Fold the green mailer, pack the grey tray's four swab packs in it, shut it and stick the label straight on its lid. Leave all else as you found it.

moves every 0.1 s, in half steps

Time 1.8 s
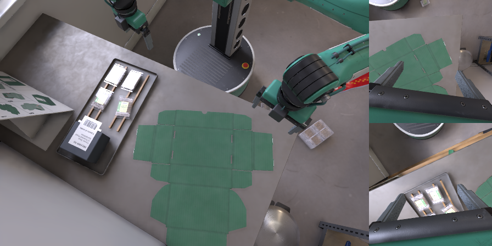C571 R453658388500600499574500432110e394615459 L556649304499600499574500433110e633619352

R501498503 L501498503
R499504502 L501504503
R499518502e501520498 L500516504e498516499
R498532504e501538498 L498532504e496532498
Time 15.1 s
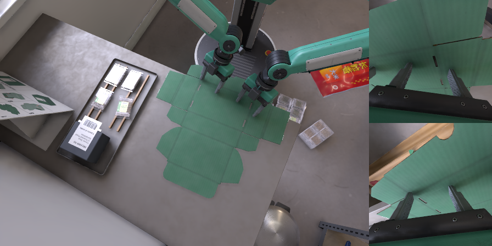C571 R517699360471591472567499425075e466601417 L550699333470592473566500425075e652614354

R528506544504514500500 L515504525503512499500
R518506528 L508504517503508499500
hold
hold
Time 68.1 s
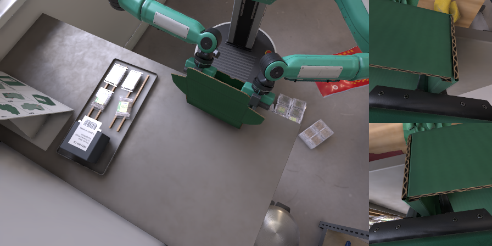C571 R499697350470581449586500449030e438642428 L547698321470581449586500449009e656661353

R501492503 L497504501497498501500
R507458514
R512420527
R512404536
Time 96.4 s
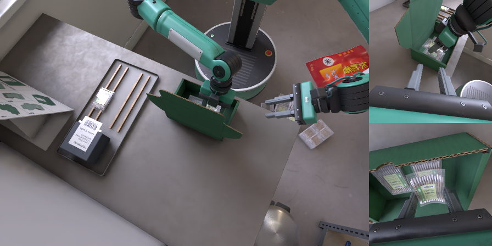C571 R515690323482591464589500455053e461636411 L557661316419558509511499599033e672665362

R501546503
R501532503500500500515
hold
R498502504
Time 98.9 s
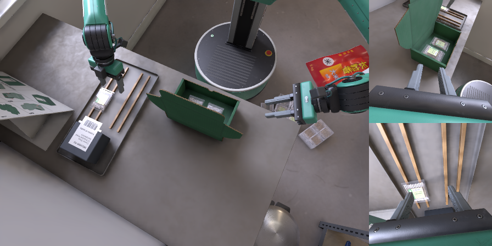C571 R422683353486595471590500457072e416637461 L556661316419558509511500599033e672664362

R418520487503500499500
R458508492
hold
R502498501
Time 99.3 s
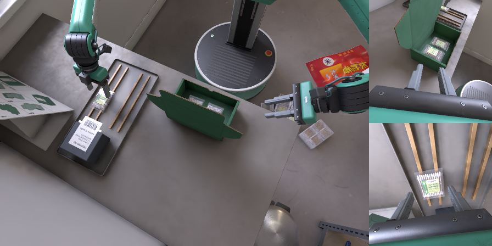C571 R407687351487595472590499457072e417638459 L556661316419558509511500599033e672665362

hold
hold
hold
R504498502
R504498500
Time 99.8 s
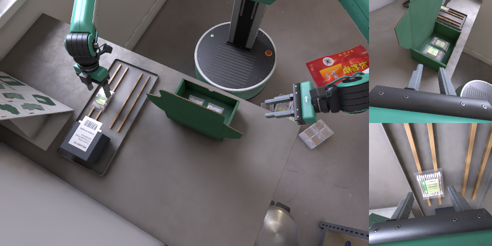C571 R408687351487595472590500457072e417638459 L556661316419558509511500599033e672665362

hold
hold
hold
R498512499
R496528494
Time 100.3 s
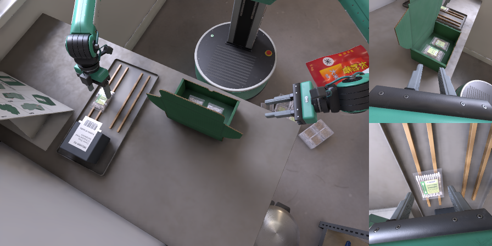C571 R408688350487595472590500457072e417639459 L557661316419558509511500599033e672665362

R493538490
R493536490
R494534493
R496532494
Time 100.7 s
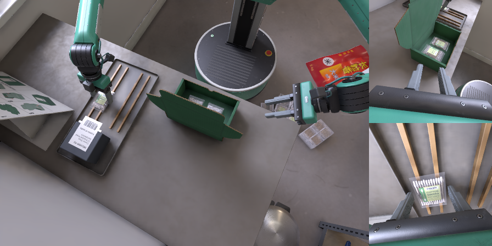C571 R406696348487595472590500457072e418642457 L556661316419558509511500599033e672665362

R498518495
R500506500499500502481
hold
R501498503500500500500
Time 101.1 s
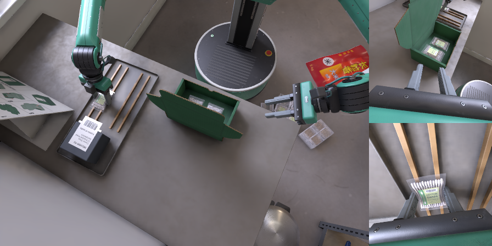C571 R406698347486595472590500457054e418644456 L557661316419558509511500599033e672665362

hold
hold
hold
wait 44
R501496503
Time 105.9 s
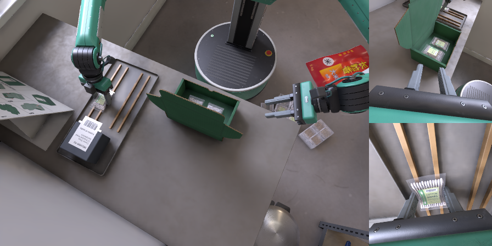C571 R406698347487595472590500457054e419644456 L556661316419558509511500599033e672665362

R502482505
R506464511
R522432519
R545410527
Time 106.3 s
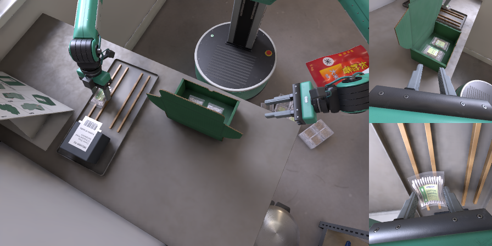C571 R409689350487595472590500457054e418641458 L556661316419558509511499599033e672665362

R583422529500502500500
R617452527
R634470524e504476495
R636472525e508476486
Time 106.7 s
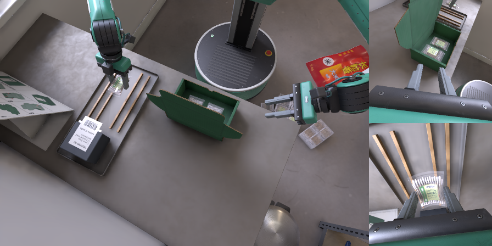C571 R430679354486595472590500456054e417634460 L557661316419558509511500599033e672665362

R635470527501502498500e512484473
R640470522e520482461
R636480505e531482442
R629492482500500500500
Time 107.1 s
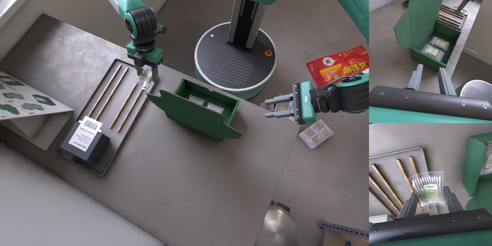C571 R458674358486595472589500455054e420630454 L557662316419558509511499599033e672665362

R628498455500500500500
R629506440
R626508432
R615512436
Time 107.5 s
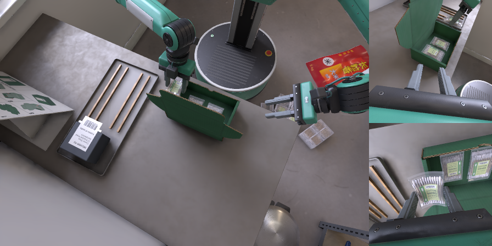C571 R488675344486595473589500455054e434629433 L557661316419558509511499599033e672665362

R590524447
R560534459
R528524478
R507508494
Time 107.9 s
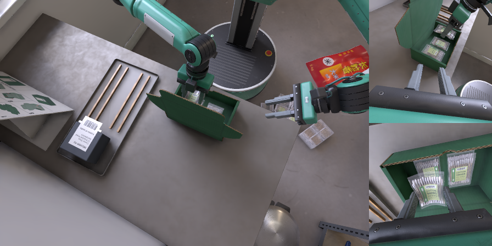C571 R499681336486595473589500455054e445632422 L557662316419558509511499599033e672665362

hold
R498498504
hold
hold
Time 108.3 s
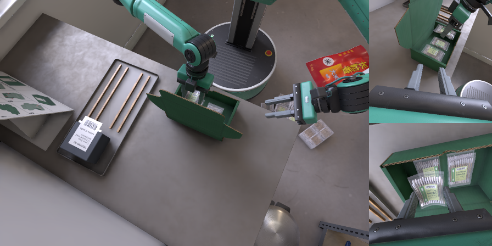C571 R499681336486595473589500455054e445632422 L557661316419558509511500599033e672665362

hold
R497498503
hold
hold
hold
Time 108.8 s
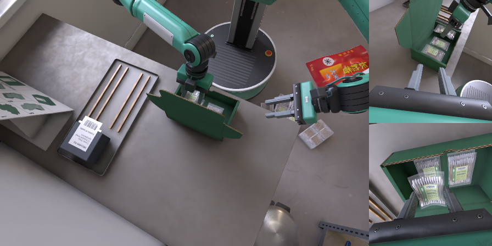C571 R498681336486595473589500455054e445632422 L557661316419558509511500599033e672665362

R498524504
R500548504
R499562502
R500556500
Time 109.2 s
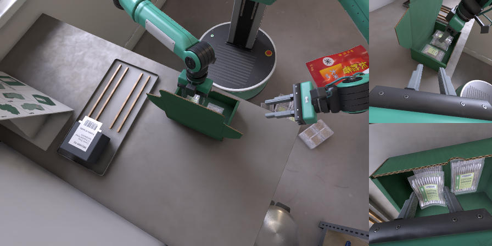C571 R498689336486595473589500455054e445636422 L557661316419558509511499599033e672665362

R499546502
R500530504500500500515
R500516504
hold
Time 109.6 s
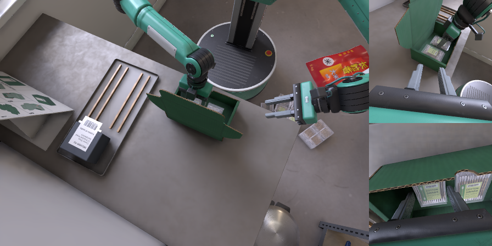C571 R499697336486595473589500455069e445640421 L557661316419558509511500599033e672665362

hold
R499488502
R500442504
R499392513
R479376528
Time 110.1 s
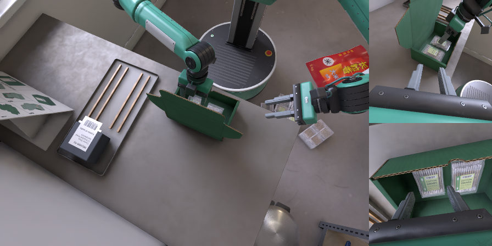C571 R499686337486595473589500455069e445634422 L557661316419558509511499599033e672665362

R452390542
R424410556
R410422562500502500463 L496496498497502497500
R408432561501508498500 L489484486492508479500
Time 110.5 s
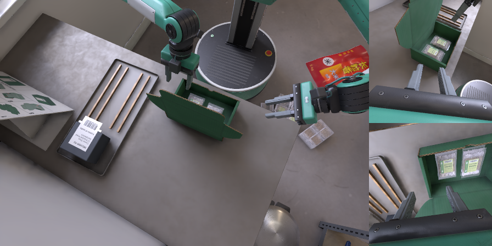C571 R485665348486595472589500455054e434625434 L557661316419558509511500599033e671664361

R418440549502518495500 L482472472488516459500
R434452520505548489500 L475466462487520448500
R453466492508574482500 L476468461486520445500
R469472477507588479500e527480470 L477466459483522446500
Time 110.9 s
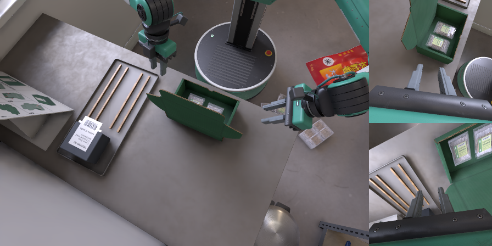C571 R472656353486596478576496435032e430621440 L553656310440579512523503597033e652651351

R470474475507588479500 L479466460485522447500
R468472479507588479500 L477464463485522447500
R466474478508590477500 L475468464485520447500e382398493
R467474476507588479500 L460482462487516457500e386400505
